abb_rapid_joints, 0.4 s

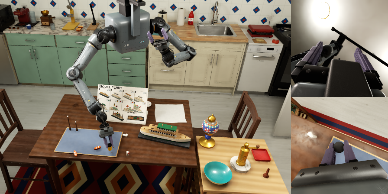R joints 12 53 -44 77 -19 -25 -107, 491 -441 89, 51 -3 -86, -6 -100 0, 27. L joints 51 30 -71 116 44 37 -139, 384 -10 795, -13 -45 88, 78 50 37, 94. Torso joints 618. Base. Camera 1710 -924 1379, -70 44 -56, 53 85 1
T_ROB_R: MoveAbsJ [11.9,52.7,-44.4,77.1,-19.0,-24.7,-106.5], vmax, fine, tool0;
T_ROB_R: g_MoveTo 26.6;
T_ROB_L: MoveAbsJ [51.1,30.1,-71.4,116.4,44.0,36.6,-139.0], vmax, fine, tool0;
T_ROB_L: g_MoveTo 94.0;
Set_torso [618.0];
Set_base [0.0,0.0,0.0];

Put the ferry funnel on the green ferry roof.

T_ROB_R: MoveAbsJ [15.3,49.8,-47.0,86.9,-22.4,-34.1,-107.1], vmax, fine, tool0;
T_ROB_R: g_MoveTo 0.0;
Set_base [0.0,0.2,0.0];
